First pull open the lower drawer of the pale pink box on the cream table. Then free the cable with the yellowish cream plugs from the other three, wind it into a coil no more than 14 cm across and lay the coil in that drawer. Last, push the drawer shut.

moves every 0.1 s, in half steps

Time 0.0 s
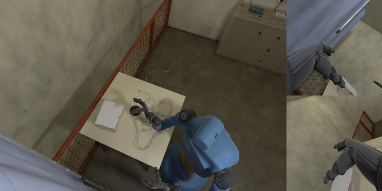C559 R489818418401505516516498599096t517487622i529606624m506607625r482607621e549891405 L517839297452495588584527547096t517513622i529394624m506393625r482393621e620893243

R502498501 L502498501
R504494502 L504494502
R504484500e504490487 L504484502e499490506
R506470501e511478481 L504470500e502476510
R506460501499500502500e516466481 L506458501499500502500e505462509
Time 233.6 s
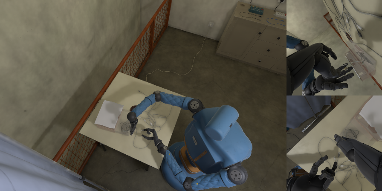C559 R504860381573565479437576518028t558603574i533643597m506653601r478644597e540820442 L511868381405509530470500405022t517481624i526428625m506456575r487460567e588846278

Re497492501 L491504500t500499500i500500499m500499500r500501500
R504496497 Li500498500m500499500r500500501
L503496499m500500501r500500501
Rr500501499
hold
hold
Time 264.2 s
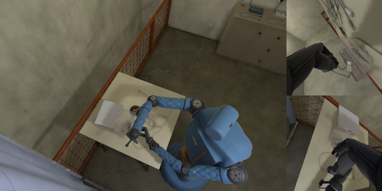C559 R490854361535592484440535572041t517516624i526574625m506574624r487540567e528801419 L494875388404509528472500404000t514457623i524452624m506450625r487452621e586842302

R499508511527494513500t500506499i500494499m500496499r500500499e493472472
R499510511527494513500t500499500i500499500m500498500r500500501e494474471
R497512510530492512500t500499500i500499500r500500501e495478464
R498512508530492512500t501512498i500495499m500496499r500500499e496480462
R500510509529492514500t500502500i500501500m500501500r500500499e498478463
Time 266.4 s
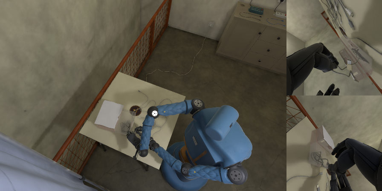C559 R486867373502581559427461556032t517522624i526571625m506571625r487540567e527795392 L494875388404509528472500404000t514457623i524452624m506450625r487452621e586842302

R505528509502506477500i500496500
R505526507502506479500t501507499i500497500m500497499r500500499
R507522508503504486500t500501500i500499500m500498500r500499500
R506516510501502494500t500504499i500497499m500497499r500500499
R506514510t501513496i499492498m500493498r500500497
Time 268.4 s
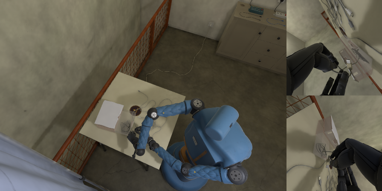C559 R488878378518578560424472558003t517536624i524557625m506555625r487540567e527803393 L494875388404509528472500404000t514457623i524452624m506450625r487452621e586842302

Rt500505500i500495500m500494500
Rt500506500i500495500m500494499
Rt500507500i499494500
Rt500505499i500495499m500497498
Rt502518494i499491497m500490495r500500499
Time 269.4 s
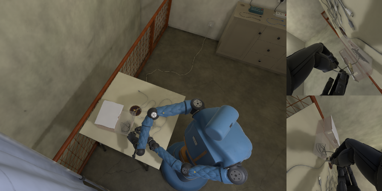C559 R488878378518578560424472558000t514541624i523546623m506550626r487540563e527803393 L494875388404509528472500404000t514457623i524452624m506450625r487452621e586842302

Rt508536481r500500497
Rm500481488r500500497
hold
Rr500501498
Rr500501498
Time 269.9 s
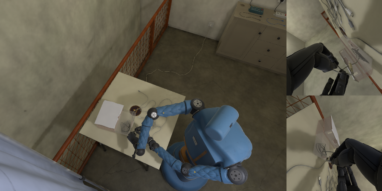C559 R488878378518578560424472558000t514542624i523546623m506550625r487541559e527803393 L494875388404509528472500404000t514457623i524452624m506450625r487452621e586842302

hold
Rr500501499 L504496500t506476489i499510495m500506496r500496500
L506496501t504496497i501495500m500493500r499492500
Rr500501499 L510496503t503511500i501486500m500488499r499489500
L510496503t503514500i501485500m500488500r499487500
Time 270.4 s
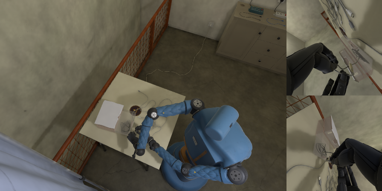C559 R488878378518578560424472558000t514542624i523546623m506550625r486543556e527803393 L495875388404509528472500404000t516459622i524445624m506443624r487443621e586843302

L510496503t503517502i501485501m500489500r499491500
L509496500m500493500
L508496497t500502500i500499500m500498500r500499500
L511498496t499498500i500503500m500501500
L525498490
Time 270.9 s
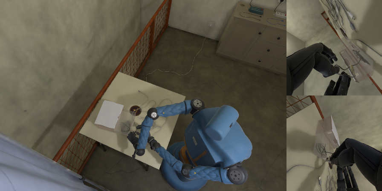C559 R488878378518578560424472558000t514542624i523546623m506550625r486543556e527803393 L497875388404509528472500404018t517471623i525436624m506436624r486436621e587844300

R502496501 L540496482
R488494507498494504500 L550494475
R474492516496490507500e497486514 L553492474
R467492522495490511500 L553490474
R464492523494488513500 L552488476
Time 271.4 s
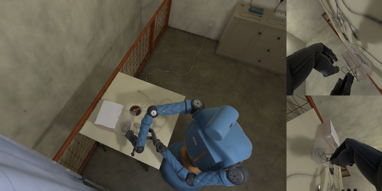C559 R481877382509581558422469554000t514542624i523546623m506550625r486543556e527800396 L510874382404509528472500404017t517470623i525437625m506436624r486436621e596855287

R465494525495488511500 L547488476
R467496526495486511500 L539488479
R467498531491484513500 L522492486
R470500534487482514500e501504561 L509496495
R475504537485480513500e505512576
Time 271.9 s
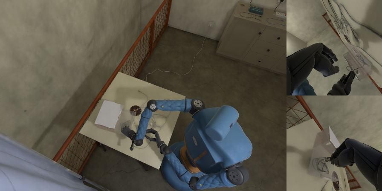C559 R471878390492585551418465545000t514542624i523546623m506550625r486543556e526799408 L517873378404509528472500404017t517470623i525437625m506436624r486436621e602860281

R479508539485480513500e510514576
R479508539486480515500e514518576
R479506539486480515500e518518573
R482506536488482512500e519512565
R485504531488484510500e518512554
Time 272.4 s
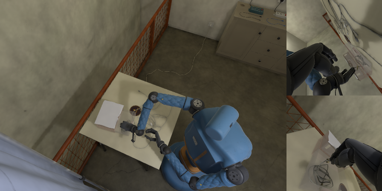C559 R464880400473589537415460535000t514542624i523546623m506550625r486543556e530802428 L517873379404509528472500404017t517470623i525437625m506436624r486436621e602860281

R491502518492490507500
hold
hold
hold
hold
R511498501497488496500
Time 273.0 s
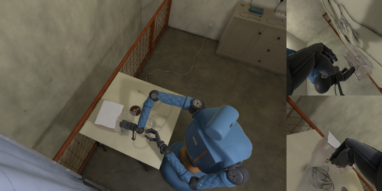C559 R463881401470589534415459533000t514542624i523546623m506550625r486543556e532803433 L516873379404509528472500404017t517470623i525437625m506436624r486436621e602860281

R517498502494474495500e518498545
R520496505494470495500e527502558
R521496503495470493500
R519498503493470492500
R519498503492470494500
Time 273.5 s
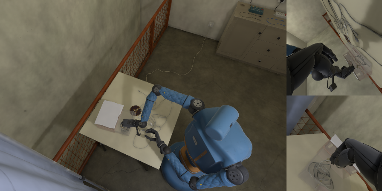C559 R468881401469593520407466512000t514542624i523546623m506550625r486543556e538802446 L517873379404509528472500404017t517470623i525437625m506436624r486436621e602860281

R518500504492470494500
R516500503492470494500
R513502504492470494500
R513504506494470495500e530506535
R510506507495468496500
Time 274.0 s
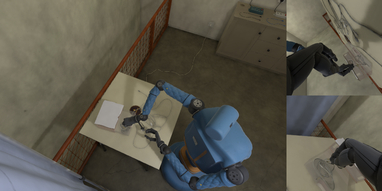C559 R471883402471595505405472487000t514542624i523546623m506550625r486543556e547802458 L516873379404509528472500404017t517470623i525437625m506436624r486436621e602860281

R510510507495468496500
R507514508495468496500
R505516509495470496500
R502516510495470496500
R500516509495468496500
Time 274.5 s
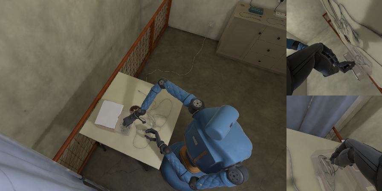C559 R472888404475597493412475460000t514542624i523546623m506550625r486543556e551802462 L516873379404509528472500404017t517470623i525437625m506436624r486436621e602860281

R500514509495470496500
R503514508495474496500
R503508504496484498500
hold
hold
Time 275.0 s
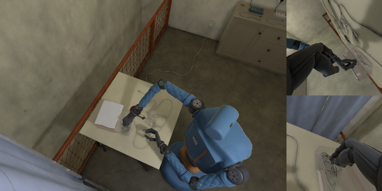C559 R472891406480597486420475445000t514542624i523546623m506550625r486543556e551804462 L516873379404509528472500404017t517470623i525437625m506436624r486436621e602860281

hold
hold
R502502501504494497500
R501508503504486495500
R496510503504484495500
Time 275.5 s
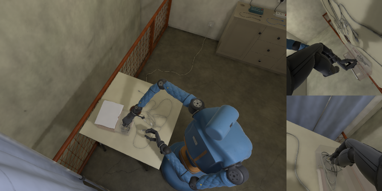C559 R472892406482597486423478441000t514542624i523546623m506550625r486543556e549803460 L517873379404509528472500404017t517470623i525437625m506436624r486436621e602860281

R498512504504486495500
R499510502504486495500
R499510502504486497500
R499504502503490499500t506525488i500494497m500489492r500499503
Rt504504497i501508501m500503497r500499505
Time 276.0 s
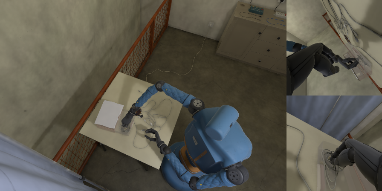C559 R471896407487598488430482431000t514542624i523547623m506550625r486543556e545803456 L516873379404509528472500404017t517470623i525437625m506436624r486436621e602860281

R503496499500500500500t503489500i501515501m500511499r500497507
Rt503486500i501515501m500514500r500498507
Rt501482502i501514501m500513501r500500506
Rt500492500i501510500m500508500r500501503
Rt500499500m500505500
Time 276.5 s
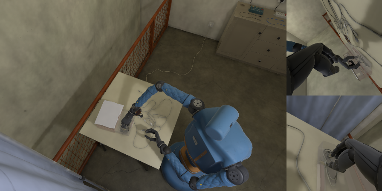C559 R471896407487598488430482431022t517528623i525566625m506567624r487540566e545803456 L517873379404509528472500404017t517470623i525437625m506436624r486436621e602860281

Rm500502500
Rm500500501
Ri500500501m500498500
Ri500499500m500497500
Ri500498500m500497500
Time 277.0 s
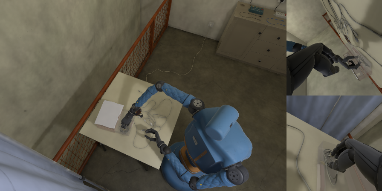C559 R471896407487598488430482431022t517529623i525568625m506567625r487541566e545803456 L516873379404509528472500404017t517470623i525437625m506436624r486436621e602860281

Ri500498500m500497500
R503494499i500498500m500497500
R503486499i500498500
R503478499m500498500
R503474499i500499500
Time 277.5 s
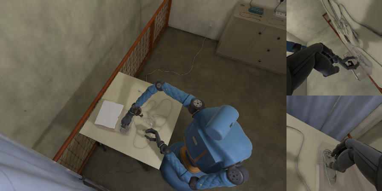C559 R471894407487598488430482431018t517529623i525565624m506564625r487541566e545801456 L516873379404509528472500404017t517470623i525437625m506436624r486436621e602860281

R503474499i500499500
R503476499
R503474499
R504468497
R505462498
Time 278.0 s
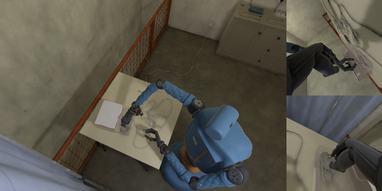C559 R471887407487598487430482431017t517529623i525564625m506563625r487541566e546795457 L516873379404509528472500404017t517470623i525437625m506436624r486436621e602860281

R505460498m500501499
R505458498
R505460498m500501500
R505466498
R503478499
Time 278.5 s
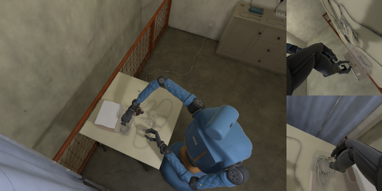C559 R472878407487598488430482431018t517529623i525564625m506564624r487541566e548789459 L517873379404509528472500404017t517470623i525437625m506436624r486436621e602860281

R503490499
Rm500501501
hold
hold
hold
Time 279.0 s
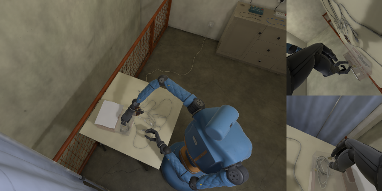C559 R472877407487598488430482431018t517529623i525564625m506564625r487541566e549789459 L516873379404509528472500404017t517470623i525437625m506436624r486436621e602860281

R504494497
hold
hold
R505496498
hold
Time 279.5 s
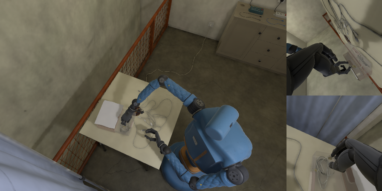C559 R472877407487598488430482431018t517529623i525564625m506564625r487541566e549789460 L516873379404509528472500404017t517470623i525437625m506436624r486436621e602860281

R503496499
Ri500499501
hold
Ri500499500m500499500
hold
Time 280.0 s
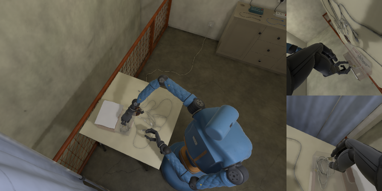C559 R472877407487598488430482431018t517529623i525564626m506564625r487541566e549789460 L516873379404509528472500404017t517470623i525437625m506436624r486436621e602860281

hold
hold
hold
Rm500501499
R503504499500494500500i500500499e499520502 Le496498500
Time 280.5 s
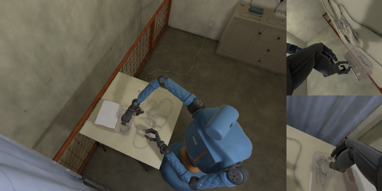C559 R472877407487598488430482431017t517529623i525563625m506563624r487541566e549789460 L516873379404509528472500404017t517470623i525437625m506436624r486436621e602860281

R500518500500486500500m500501500e499544502
R500530504500480500500e498552499
R502532505500478500500e493548492
R501532503500478500500e489546486
R499532502500476500500e486544480
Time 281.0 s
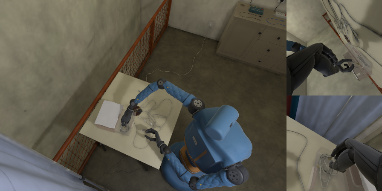C559 R472885407490598486443483419018t517529623i525564624m506564624r487541566e548801459 L516873379404509528472500404017t517470623i525437625m506436624r486436621e601860281

R501530503500480500500e485534477
R500524500499490502500
R501518498499496502500
R503518499
R500516500m500501501
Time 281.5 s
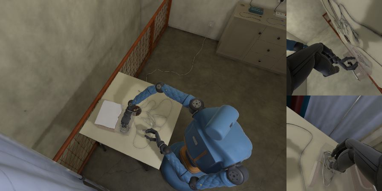C559 R471893408491598484452482414018t517529623i525564624m506564624r487541566e545807455 L517873379404509528472500404017t517470623i525437625m506436624r486436621e601860281

R500518500
R502512501t500494501i501507501m500508501
R503502499t500488500i501515500m500516500
R504496502t500484500i502521500m500522499
Rt500482500i502524498m500525498
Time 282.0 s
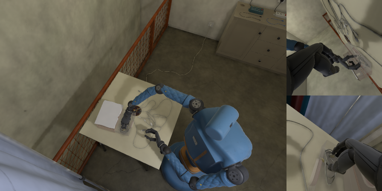C559 R471896408491598484452482414044t517519624i526579625m506579625r487541566e545810454 L517873379404509528472500404017t517470623i525437625m506436624r486436621e601860281

R504496502t500484500i502520498m500516499
R504496500t500490500i501506500m500504500
R505496503i500497501m500497501
hold
R504494502
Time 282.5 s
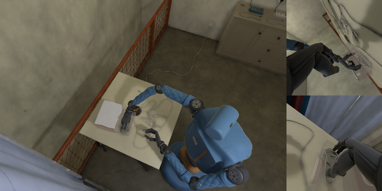C559 R471896409491598484452482414071t517503624i528592624m506591625r487541566e545810454 L516873379404509528472500404017t517470623i525437625m506436624r486436621e601860281

R504494500
R506496501i500499500
R505496503
hold
R504494502
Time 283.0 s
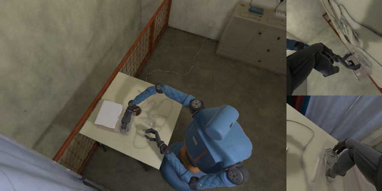C559 R472896410491598484452482414071t517503624i528590624m506591625r487541566e546809455 L516873379404509528472500404017t517470623i525437625m506436624r486436621e601860281

hold
R504496502
hold
R504496500
hold
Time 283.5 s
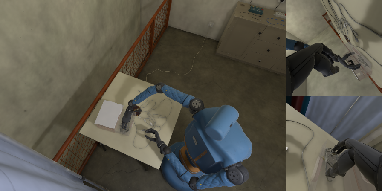C559 R472895410491598484452482414071t517503624i528590624m506591625r487541566e546809455 L516873379404509528472500404017t517470623i525437625m506436624r486436621e601860281

R503496499
hold
R503490499
R503480499
R503474499
R503472499
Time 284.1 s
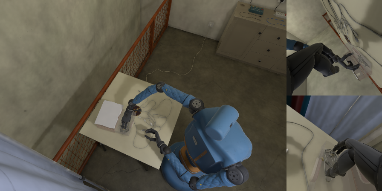C559 R472893410491598484452482414071t517503624i528590624m506591625r487541566e546807456 L516873379404509528472500404017t517470623i525437625m506436624r486436621e601860281

R504472500
R505470504497500501500
R506468510493500505500
R509464518487500509500
R511462523482500509500
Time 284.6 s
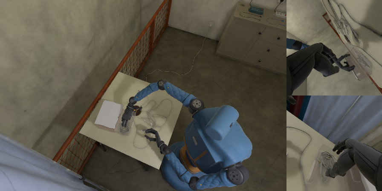C559 R473885412488597479452476415071t517503624i528590624m506591625r487541566e551805461 L516873379404509528472500404017t517470623i525437625m506436624r486436621e601860281

R509464522482500509500
R506474514488500507500
R504486506
hold
hold
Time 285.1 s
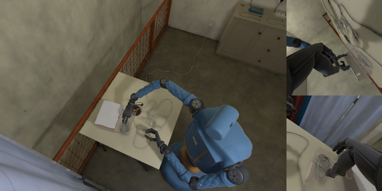C559 R474880416483594470454466418071t517503624i528590624m506591625r487541566e555805465 L516873379404509528472500404017t517470623i525437625m506436624r486436621e601860281

hold
hold
hold
R504498497
hold
R503498499
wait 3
Re494496495
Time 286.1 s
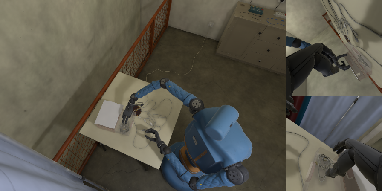C559 R474880416483594470454466418071t517503624i528590624m506591625r487541566e555805465 L516873379404509528472500404017t517470623i525437625m506436624r486436621e601860281

Re490490493
hold
Re487490491
Re487482489
hold
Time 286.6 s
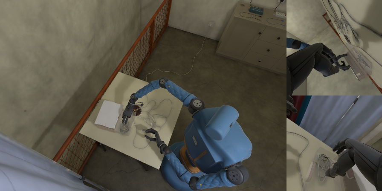C559 R474880416483594470454466418071t517503624i528590624m506591625r487541566e553802464 L516873379404509528472500404017t517470623i525437625m506436624r486436621e601860281

R503496499500504500500t500503500i500495500m500496500e490490493
R505498504502516496500t500509500i499490500m500491500e499486502
R504498506503526495500t500511500i499487500m500488500
R505500512503532495500t500511500i499488500m500488500
R505500513504534493500t500510500i499488500m500488500
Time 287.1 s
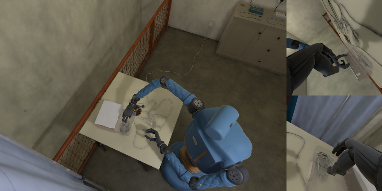C559 R474881418482595475439469427047t517514624i526577625m506578625r487541566e555799466 L517873379404509528472500404017t517470623i525437625m506436624r486436621e601860281

R504498511504534493500t500509500i499488500m500488500
R504498511503536495500t500509500i499489500m500488500
R504500511504536493500t500510500i500495500m500494500
R502498510503532495500
R499494506501524498500t501509498i500494499m500494498r500500499
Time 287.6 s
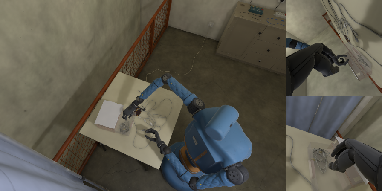C559 R474882421481597483417475450020t517528624i525564625m506564625r487541566e558795468 L516873379404509528472500404017t517470623i525437625m506436624r486436621e601860281

R504498506502518496500t500502500i500498500m500497500r500499500
R506500505503514495500t500505498i500498499m500497499
R505498504503514495500t501516495i500494498m500494497r500500498e505510504 Le499498502
R505498504502518496500t499500500i500501500m500501500r500501500
R508502511504528493500t500503500i500498500m500498500r500501499
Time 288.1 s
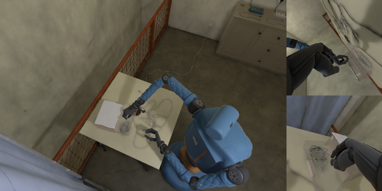C559 R474883423482598488409479464001t518540621i525558623m506558622r487540565e559797469 L517873379404509528472500404017t517470623i525437625m506436624r486436621e602860281

R505496512504534493500t499492503i500504502m500504502r500500502
R502498510504536493500
R502498510504536493500e495510496
R502498510503534495500i500501500e494512495
R504502511503534495500
